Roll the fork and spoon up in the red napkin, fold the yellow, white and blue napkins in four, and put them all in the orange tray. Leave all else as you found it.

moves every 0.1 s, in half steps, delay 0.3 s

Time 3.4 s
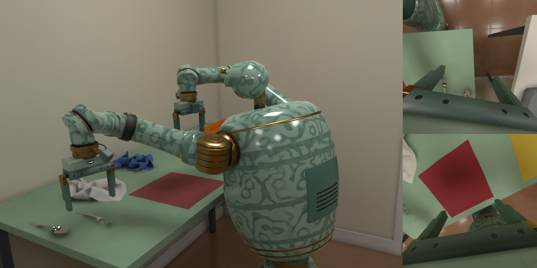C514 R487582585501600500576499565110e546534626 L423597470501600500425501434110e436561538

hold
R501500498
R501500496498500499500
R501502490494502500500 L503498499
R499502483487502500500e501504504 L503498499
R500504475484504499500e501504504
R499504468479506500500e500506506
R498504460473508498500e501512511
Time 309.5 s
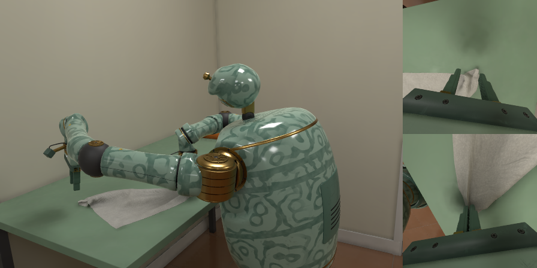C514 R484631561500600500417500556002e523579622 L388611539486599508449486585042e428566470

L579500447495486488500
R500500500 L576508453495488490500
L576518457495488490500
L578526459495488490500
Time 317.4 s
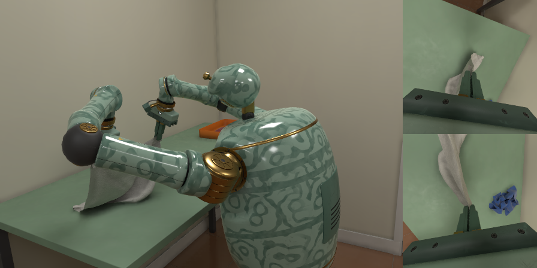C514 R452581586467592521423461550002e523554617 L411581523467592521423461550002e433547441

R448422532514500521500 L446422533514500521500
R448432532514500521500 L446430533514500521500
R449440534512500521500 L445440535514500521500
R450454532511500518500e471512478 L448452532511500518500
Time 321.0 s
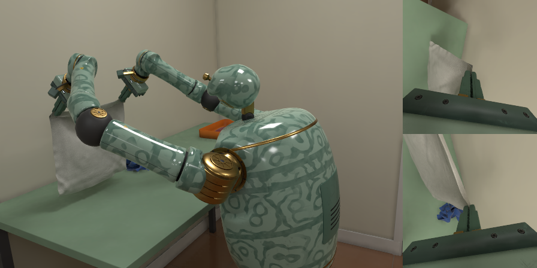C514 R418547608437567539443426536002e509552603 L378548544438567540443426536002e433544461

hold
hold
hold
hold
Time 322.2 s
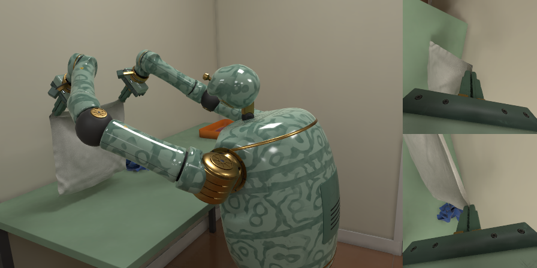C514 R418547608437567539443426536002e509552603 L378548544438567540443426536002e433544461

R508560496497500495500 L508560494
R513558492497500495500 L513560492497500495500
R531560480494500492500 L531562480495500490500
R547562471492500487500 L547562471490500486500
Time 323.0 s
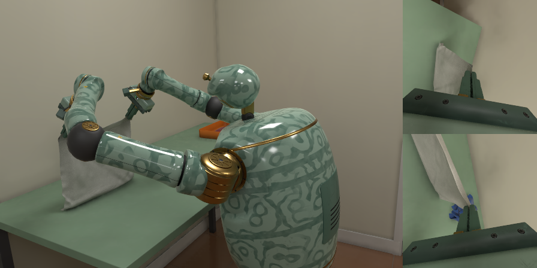C514 R427569602444575535437433540002e514563612 L387569539444575536437434540002e430551451

R558562464492500487500 L559564464492500487500
R556562463492500487500 L558562464492500487500e505508470
R553560466492500487500 L554558467492500487500e505506472
R554560467493500487500 L554560467492500487500e502510473
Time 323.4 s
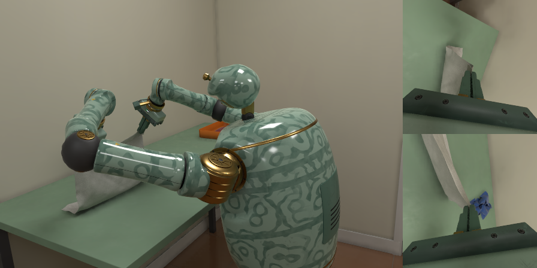C514 R439583594450581531432441543002e519566618 L399583531451581532431441543002e430555442

R553556466493500487500 L554558469491500489500e500512479
R550554468491500489500 L550554468493500489500e502512480
R548554469492500487500 L549554469492500487500
R549552469492500487500 L549552469492500485500
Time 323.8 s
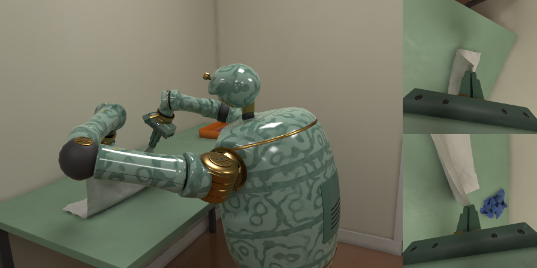C514 R451597586458587526427451546002e523569621 L411597523458587526427451547002e431557437

R548550469492500487500 L549550471492500485500
R547550471490500486500 L547550471492500487500
R547550471490500484500 L547550471490500486500
R548550469492500485500 L548548469490500484500
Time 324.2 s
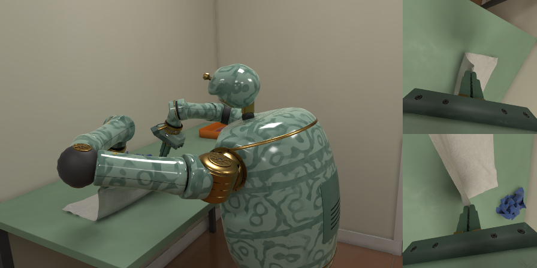C514 R461608580466592521423460549002e525571623 L421609517467592522422461549002e431560433

R550550468490500484500 L552552468489500482500
R553552466487500481500 L554552467489500482500
R552550468486500479500 L554550469488500479500
R548546469488500479500e500528500 L547546471488500479500
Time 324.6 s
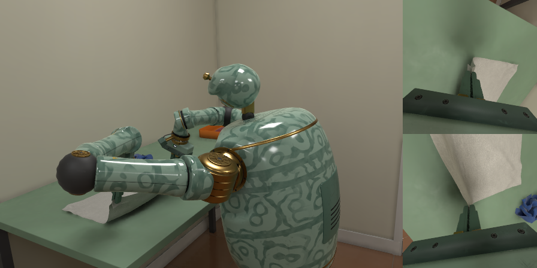C514 R470618574475596516419471551002e526574624 L430618511476596516419471551002e431563431

R539538475489500482500 L539538475489500482500
R532532479490500484500 L534532479490500486500
R526526483492500487500 L526524483492500487500
R523522486493500489500 L521522486492500487500
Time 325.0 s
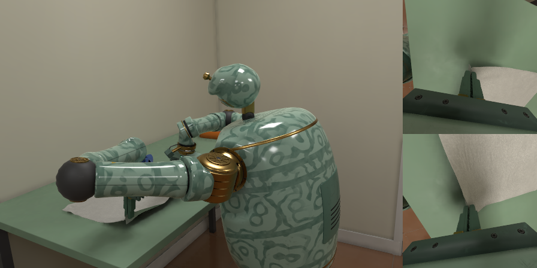C514 R479628568489599507416487553002e527580624 L440628505489599507416487553002e430566430

R518520489493500489500 L516518490493500489500
R515518492495500490510 L515516492494500492510
R513510493497500495508 L513514493497500495508
R513502492498500499518 L513504492499500497508
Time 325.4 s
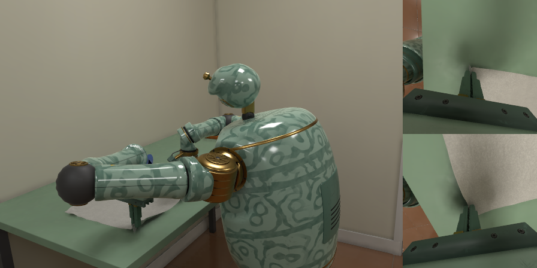C514 R485633565498600501416498554002e527583624 L445633502498600501415498553005e430568431

R514498490 L515498492
R513500492500500500520 L513498492500500500518
R511500493 L511500491
R511500493500500500510 L511500493500500500510
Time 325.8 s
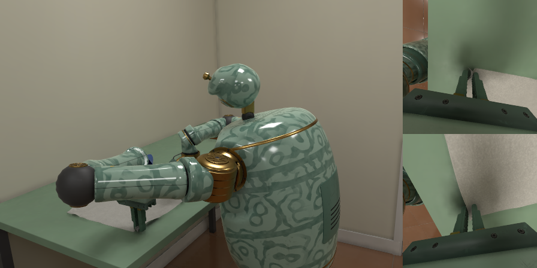C514 R487634563499600500416500554031e527584624 L447634500500600500415500553030e430568431

R510498495 L510500495
R508496496 L508496496
R503476497 L505474497
R497452501 L497452501
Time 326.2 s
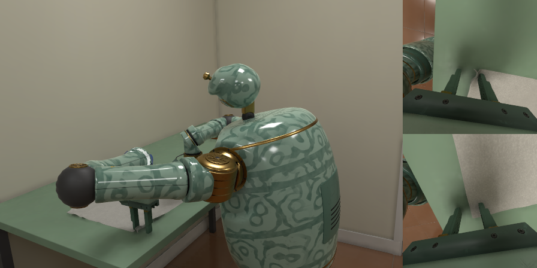C514 R489634562499600500416500554041e527583624 L449635499500600500415500553040e430568430

R482440517 L478440510
R462442534e502470501 L454442521
R440450550 L428448534
R425458558 L415456543
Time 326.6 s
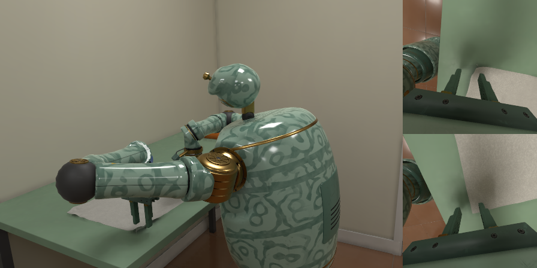C514 R488626563499600500416500554041e527577624 L448626499500600500415500553040e431564429

R422470555 L416466547502500501500
R424480547502500501497 L424478549502500501497
R424486543 L427488552502500501497
R427490540502500501500 L434492550
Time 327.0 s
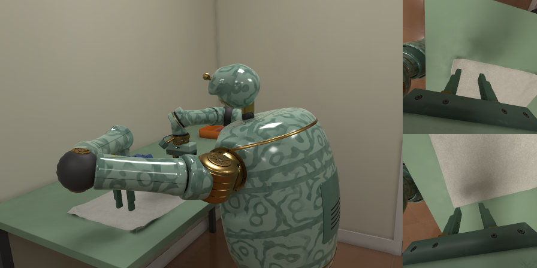C514 R473617575500600499416500554041e526573624 L431617508501600500415501553040e430560435

R454496525 L461496532
L486500512
hold
L503498499499500502500
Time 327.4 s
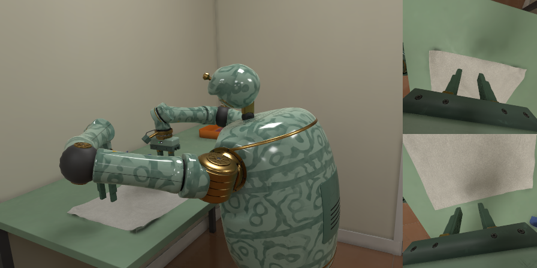C514 R459615582501600500416501554038e520573620 L419615518501600500416501553037e428561445

hold
R500500500 L500500500
hold
hold
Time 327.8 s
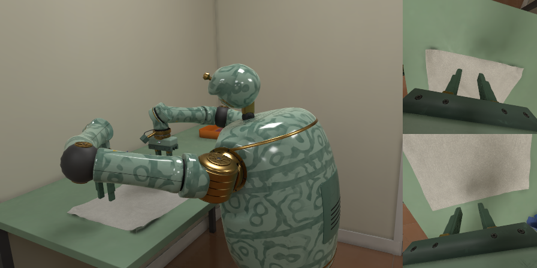C514 R459615582500600500416500554038e520573620 L418615518500600500416500554037e428560445

hold
R492532498e493534496 L496532499500500500503
R484564497500500500503 L490564499
R484572499 L488574498e494536500
R487560500 L492562500
R496544499 L498544499
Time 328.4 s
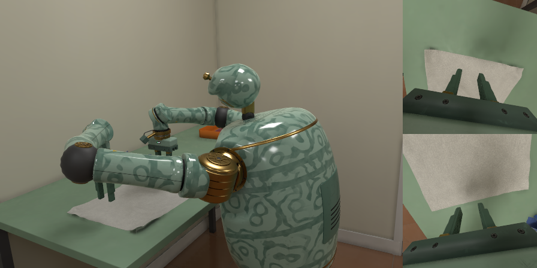C514 R458622582500600500416500554041e519579619 L417622518500600500416500554040e427564446

R501536498 L503536499
R501522498 L503522499
R503512499 L501512498
R503506499 L500504500
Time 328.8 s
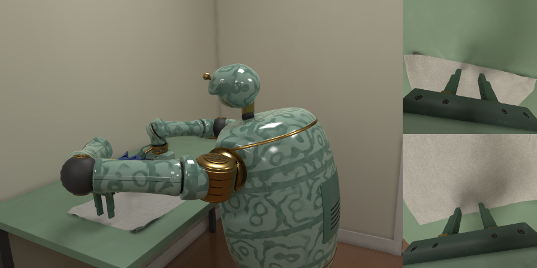C514 R456632582500600500416500554041e519587617 L416633518501600500416501554040e426570446

R502504501 L500504500
L502502501
hold
hold
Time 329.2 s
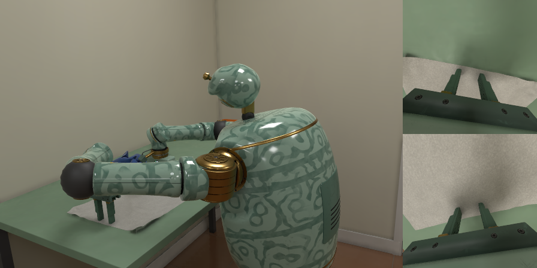C514 R456634582500600500416500554041e519588617 L416635518500600500416500554040e426571446

R500502500500500500493 L500500500500500500494
hold
R502502501500500500490
hold
R501502498500500500510
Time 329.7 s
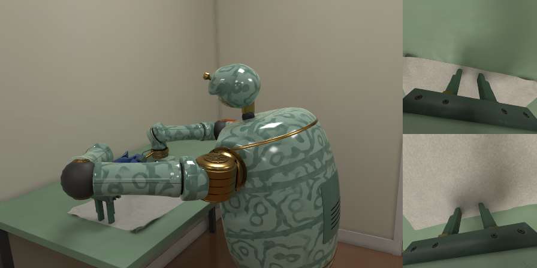C514 R456634582500600500416500554034e519588617 L416635518500600500416500554034e426571446

hold
hold
R502502501
hold
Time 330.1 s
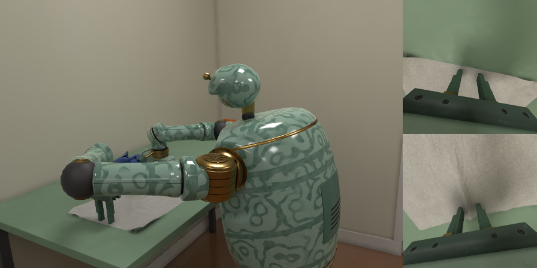C514 R456634582500600500416500554036e519588617 L416635518500600500416500554034e426571446

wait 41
R500502500500500500493 L503502499500500500496
hold
hold
R503502499 L500502500
R503502499500500500496 L500502500500500500494
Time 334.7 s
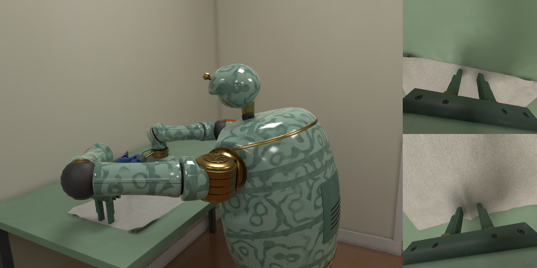C514 R456634582500600500416500554029e519588617 L416635518500600500416500554030e426571446

hold
R500502500
hold
R500502500500500500494 L500502500500500500495
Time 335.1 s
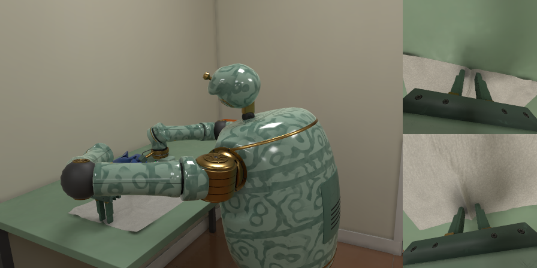C514 R456634582499600500416500554025e519588618 L416635518500600500416499554024e426571446

hold
R500502500500500500496 L503502499501500498495
hold
hold
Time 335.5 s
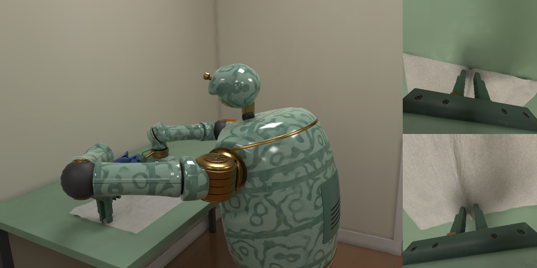C514 R456634582499600500416500554019e519588617 L416635518499600500416499554019e426571446

R503502499500500500495 L500502500498500499496
hold
hold
R500502500
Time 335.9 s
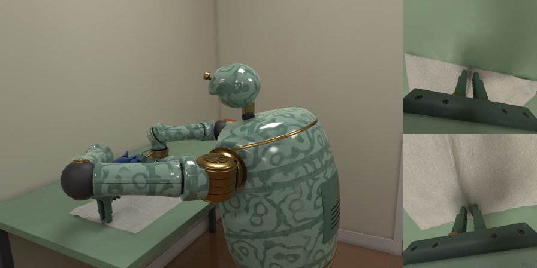C514 R456634582499600500416500554010e519588618 L416635518500600500416500554010e426571446

R500502500500500500497 L500502500500500500497
hold
R502502501500500500495 L500502500500500500495
hold
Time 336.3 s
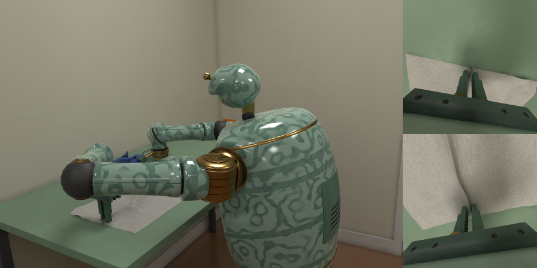C514 R456634582499600500416499554004e519588618 L416635518500600500416500554004e426571446

hold
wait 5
R503482499 L503480499
R505460497 L506458495
R511436493 L513436493
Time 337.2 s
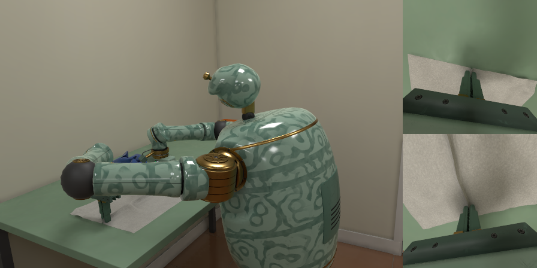C514 R456634582499600500416499554002e519588618 L416635518500600500416500554002e426571446

R518424489 L520424490
R526418485 L526418485
R529418480 L531418480
R532424479 L534424479
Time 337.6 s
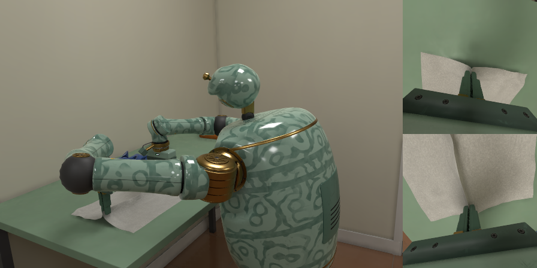C514 R458623581499600500416499554002e519579619 L418623516500600500416500554002e427565444

R532432479e510450501 L534432479
R534440479 L534440479
R534444479 L534444479
R536444478 L537444476
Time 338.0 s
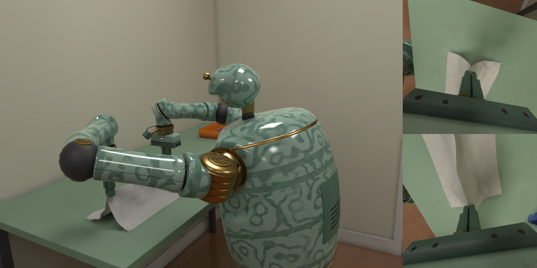C514 R464607577499600500416499554002e521567620 L425607512499600500416499554002e430556440

R539444475 L539446475
R542444473 L544446474501500498500
R543446471 L546446475
R542450473 L544450474
